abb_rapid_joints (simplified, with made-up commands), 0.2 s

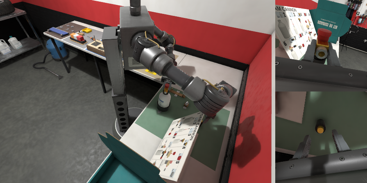R joints 75 54 -101 95 -67 -11 -41, 471 -410 105, 0 0 -100, 15 99 0, 54. L joints 53 6 -109 97 4 18 -132, 245 -214 222, -40 -92 0, -92 40 -1, 26. Torso joints 920. Base. Camera -10 -865 907, 5 68 -73, 100 -9 -1
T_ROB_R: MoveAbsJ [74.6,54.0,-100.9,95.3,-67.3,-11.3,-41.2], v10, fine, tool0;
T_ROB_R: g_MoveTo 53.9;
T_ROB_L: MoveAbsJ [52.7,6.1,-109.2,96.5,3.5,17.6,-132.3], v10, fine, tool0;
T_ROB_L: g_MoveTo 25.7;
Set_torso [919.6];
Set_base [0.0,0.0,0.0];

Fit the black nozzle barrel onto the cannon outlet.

T_ROB_R: MoveAbsJ [73.6,53.7,-101.1,94.5,-66.3,-11.7,-41.8], v40, fine, tool0;
T_ROB_R: g_MoveTo 43.9;
T_ROB_L: MoveAbsJ [52.7,6.1,-109.1,96.6,3.5,17.6,-132.2], v10, fine, tool0;
T_ROB_L: g_MoveTo 0.0;
